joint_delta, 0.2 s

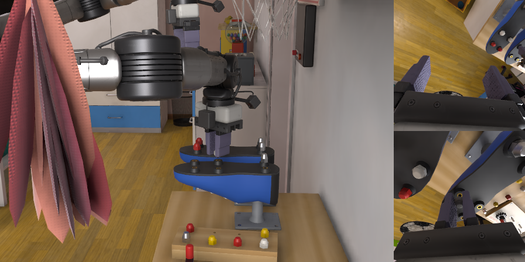R joints 92 11 -101 77 94 -81 -153, 575 6 162, 0 0 -100, 62 -79 0, 14. L joints 111 50 -95 94 104 -97 -129, 544 297 362, 5 -4 -100, 13 -99 4, 94. Torso joints 240. Camera 375 -1044 500, 14 95 -27, 99 -15 -1

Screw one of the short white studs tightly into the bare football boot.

R495499499497496503499486
